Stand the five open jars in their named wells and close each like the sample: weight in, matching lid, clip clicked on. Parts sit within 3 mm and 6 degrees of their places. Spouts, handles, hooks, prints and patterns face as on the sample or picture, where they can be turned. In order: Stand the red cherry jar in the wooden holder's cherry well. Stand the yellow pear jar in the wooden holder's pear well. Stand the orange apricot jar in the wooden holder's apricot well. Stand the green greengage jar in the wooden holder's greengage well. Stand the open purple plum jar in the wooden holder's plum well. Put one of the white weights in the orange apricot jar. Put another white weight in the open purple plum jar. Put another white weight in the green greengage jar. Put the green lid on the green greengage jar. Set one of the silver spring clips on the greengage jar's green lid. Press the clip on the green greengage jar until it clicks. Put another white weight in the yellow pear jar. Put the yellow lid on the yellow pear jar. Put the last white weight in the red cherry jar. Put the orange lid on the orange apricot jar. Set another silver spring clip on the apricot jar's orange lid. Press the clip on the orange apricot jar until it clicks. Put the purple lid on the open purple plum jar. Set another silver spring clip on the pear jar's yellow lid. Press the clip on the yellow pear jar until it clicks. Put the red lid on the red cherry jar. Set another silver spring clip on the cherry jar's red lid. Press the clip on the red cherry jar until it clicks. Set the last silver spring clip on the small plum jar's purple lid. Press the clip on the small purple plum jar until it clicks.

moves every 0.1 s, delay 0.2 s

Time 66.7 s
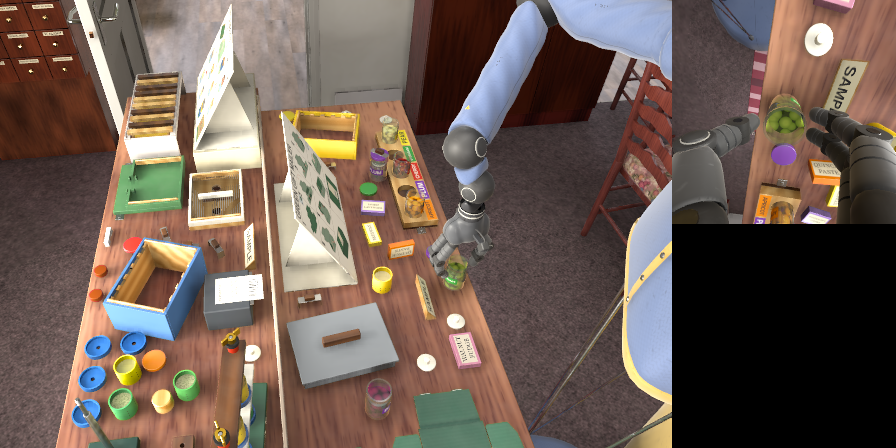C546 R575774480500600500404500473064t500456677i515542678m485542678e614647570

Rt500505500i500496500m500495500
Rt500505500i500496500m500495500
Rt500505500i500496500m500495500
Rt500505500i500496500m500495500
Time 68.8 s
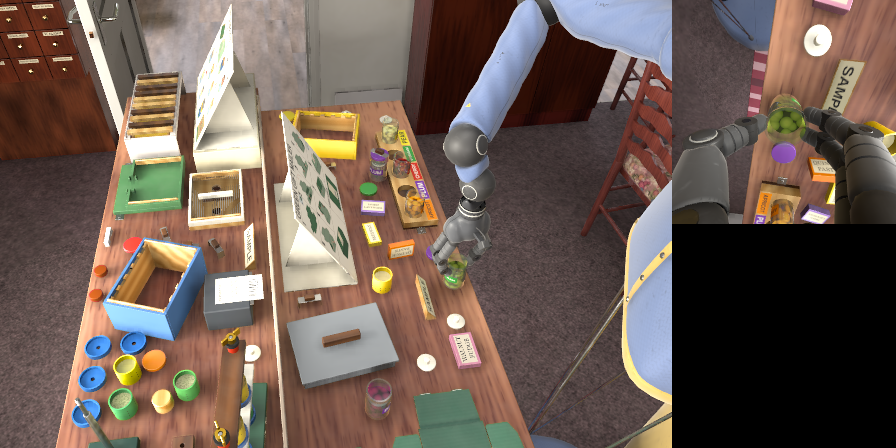C546 R575770481500600500404500473043t500468676i515534678m485533678e615643571

R488474539500489500500
R487480546500481500500
R486484547500473499500e544473514
R486486544501469499500
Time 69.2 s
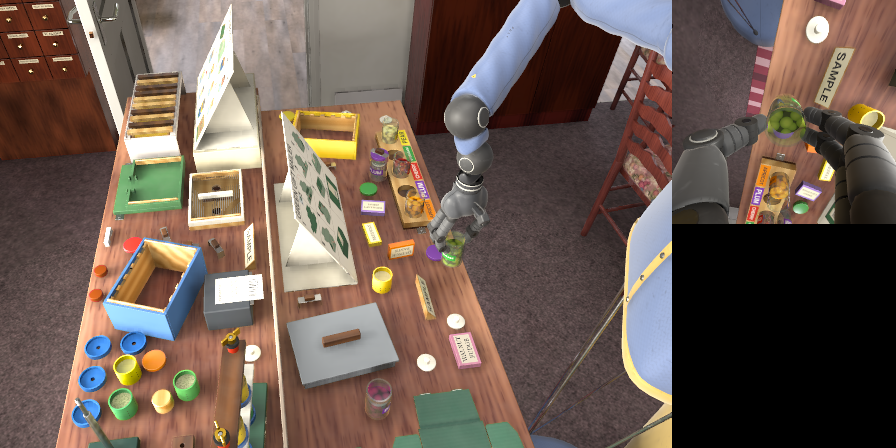C546 R572758493500600500407499463043t500468676i515534678m485533678e627633576

R487488539501468500500
R489488536500468500500
R489488537500468499500
R489489537501468500500e533484505
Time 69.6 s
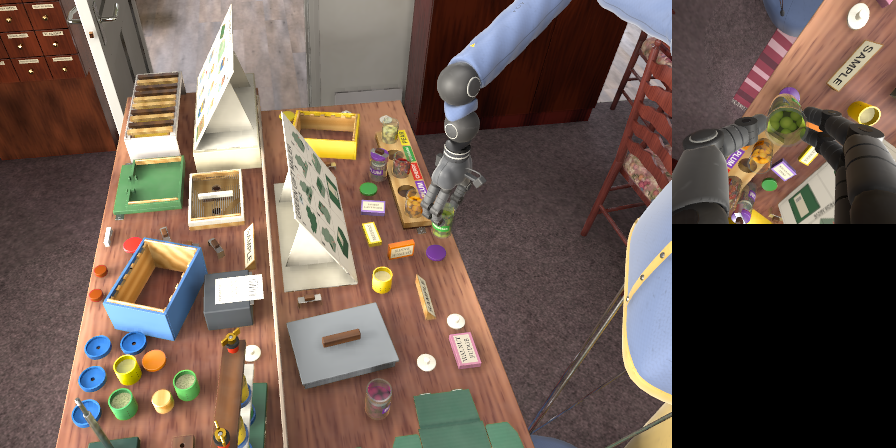C546 R567752511500600499433499426043t500468676i515534678m485533678e637627579

R488490537501468500500
R488492537500468500500
R489494538500468499500i500478493
R489497538501468500500
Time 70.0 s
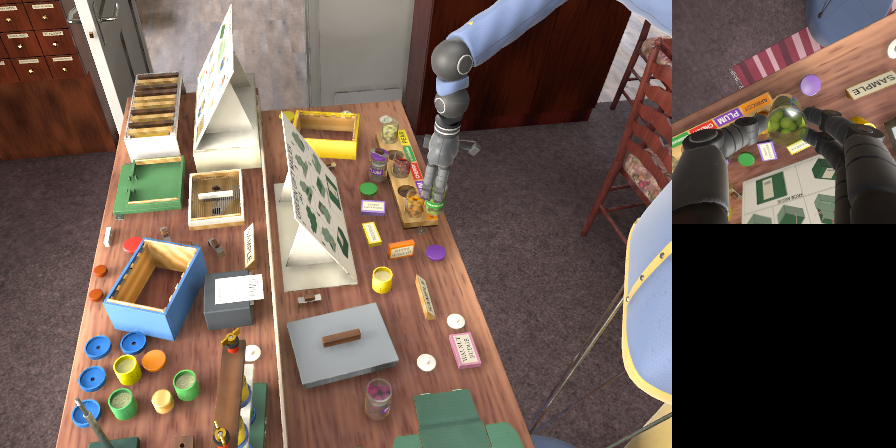C546 R563746527500600499474499404043t500468676i515534678m485533678e643622580

R488498539501468500500e528490503
R488500539501468500500e524491502
R488500539500468500500e523493502
R489502539500468500500e522495502
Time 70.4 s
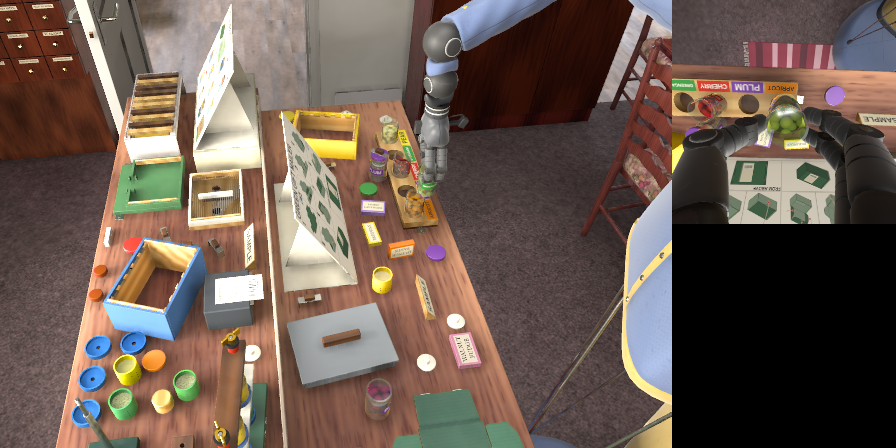C546 R559745544500600499520499402043t500468676i515534678m485533678e646620580

R489501539501468500500e523494502
R488500539501467500500e519493502
R488500539501468500500e518494503
R488500539500468500500e517493503
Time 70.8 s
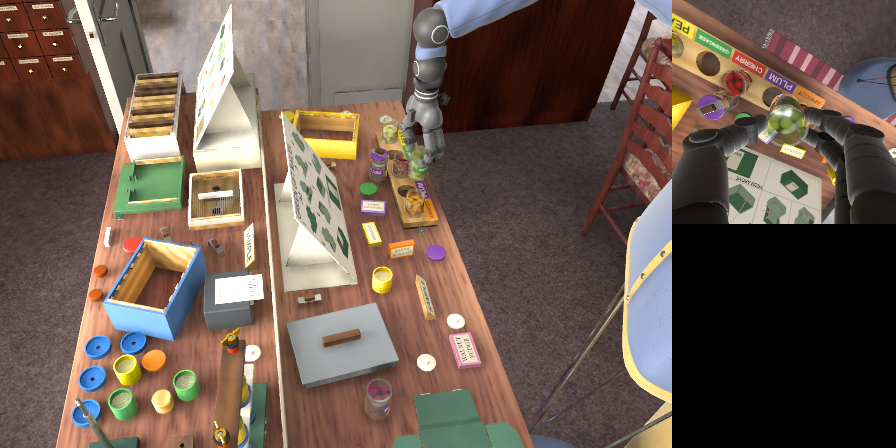C546 R555745560500600499562499422043t500468676i515534678m485533678e646618580

R489502540500468500500e517495502
R487503544500469500500e512493501
R486506548501471500500
R485512547501479500500
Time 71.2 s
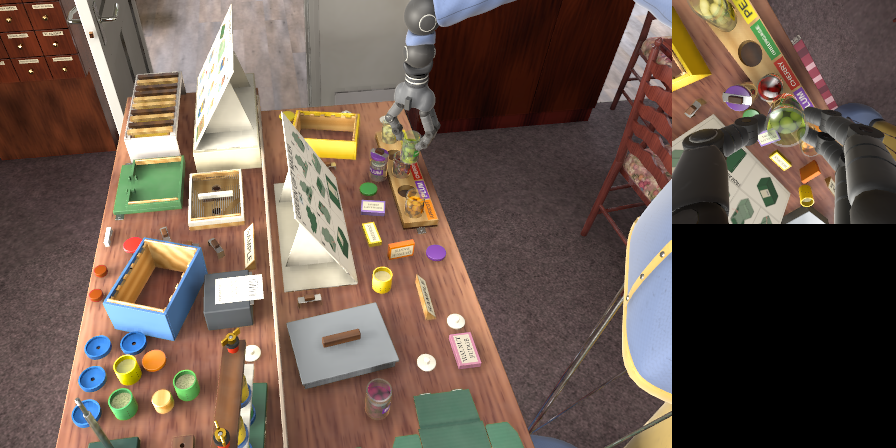C546 R551745577500600499591499459043t500468676i515534678m485533678e642617580

R488520542501487500500
R491526528
R496528514
R499526504501500500500
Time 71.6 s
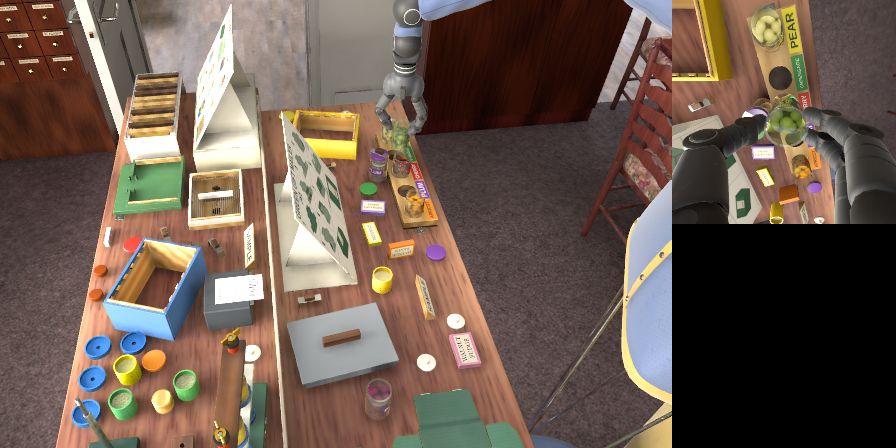C546 R546751596500600499599499485043t500468676i515534678m485533678e634619579

R499522500i500480495
R499516497
hold
R500509495
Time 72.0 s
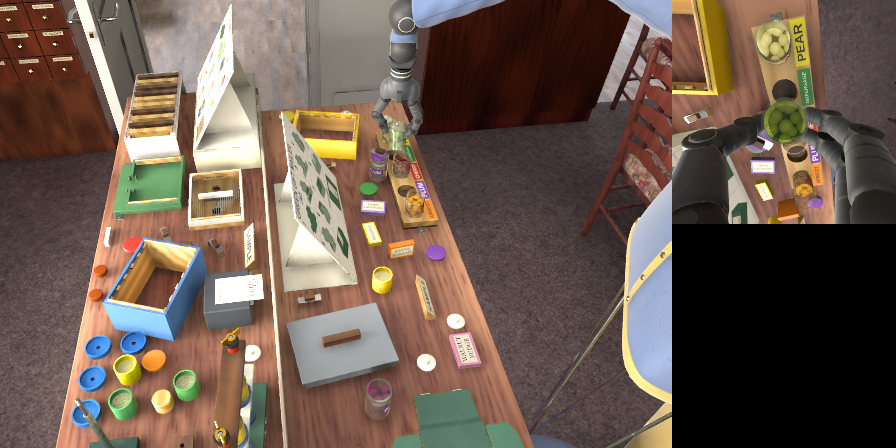C546 R545757599501600499599499486044t500467676i515533677m485533677e632622578

hold
hold
R499504498
R499500501500500500500
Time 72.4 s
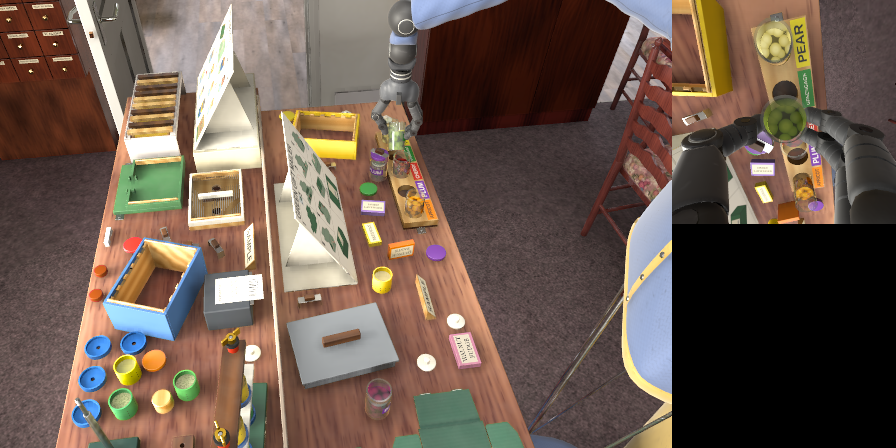C546 R545758600501600500599499486044t500467676i515533678m485533677e632622578

R499497503
R499495504
R499495503505500500500
R499497501511500500500
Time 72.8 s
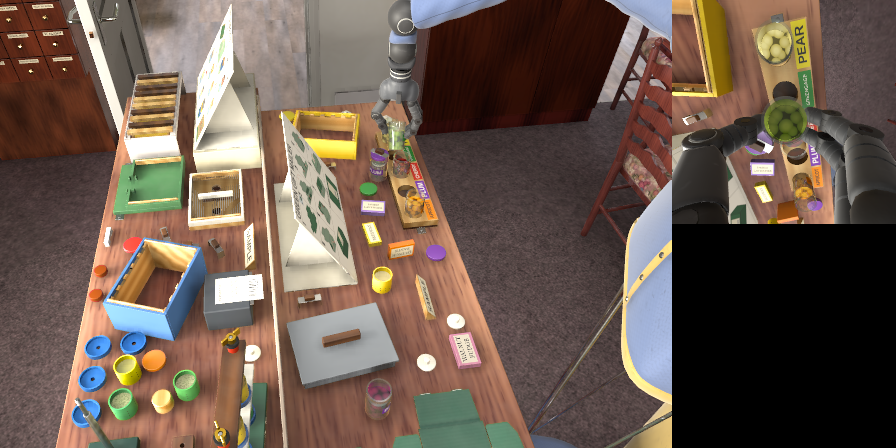C546 R545757601501600500599499486044t500467676i515534678m485533678e632622578

R499500499515499500500e522490505
R500502499517499500500
R499505499518498500500
R499507500518498500500
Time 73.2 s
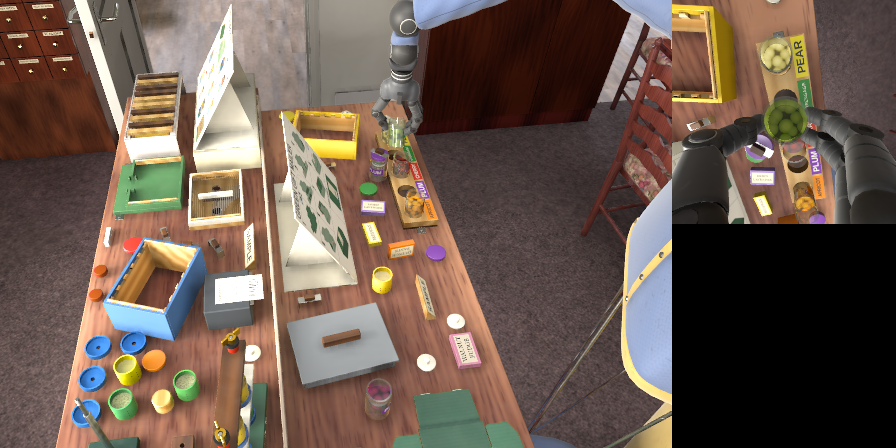C546 R545756602501599516599502487044t500467676i515534678m485533678e633620579

R499510500518499500500
R499511500517499500500
R499513499516499500500
R499513500514499500500
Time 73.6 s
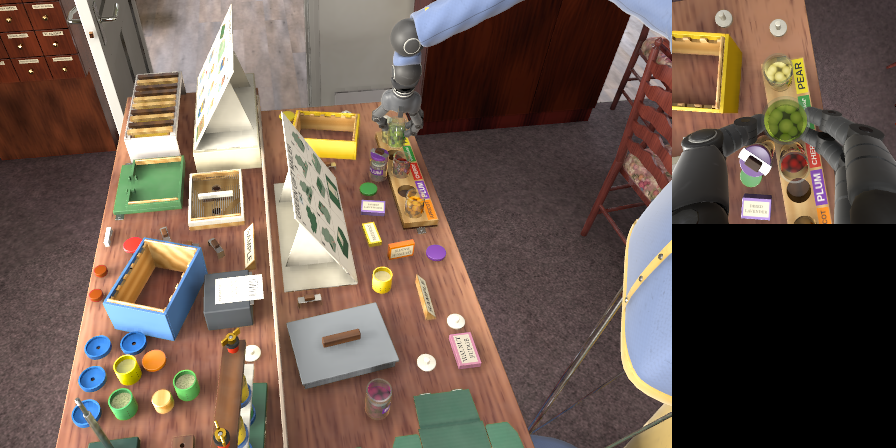C546 R546758602500592540599505489044t500467676i515534678m485533678e629622578

R499512499511499500500e512510503
R499509500507499500500e517510503
R500506501
R499503500501500500500
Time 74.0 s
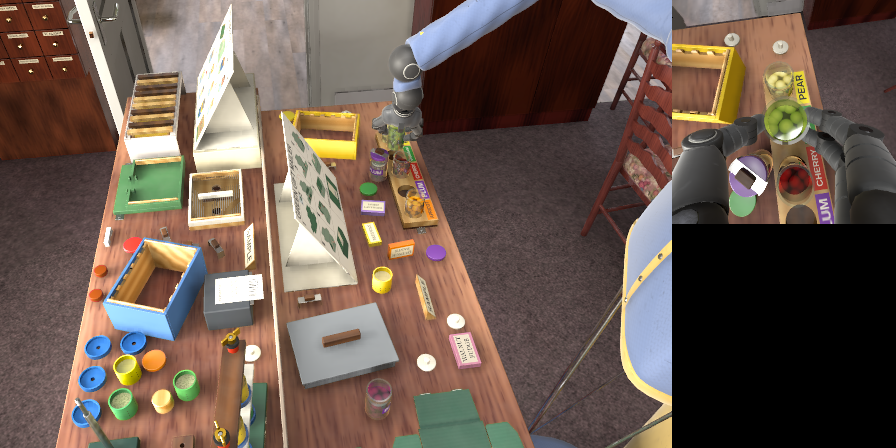C546 R546763602499583556599506492044t500467676i515534678m485533678e625627577

hold
hold
hold
hold
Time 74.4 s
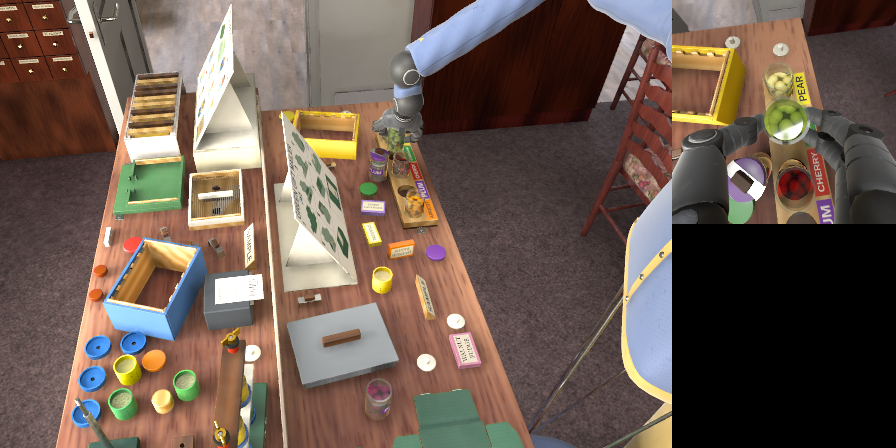C546 R546764603499582557599507492044t500467676i515534678m485533678e625628577

hold
R500501501
hold
R499501501
hold
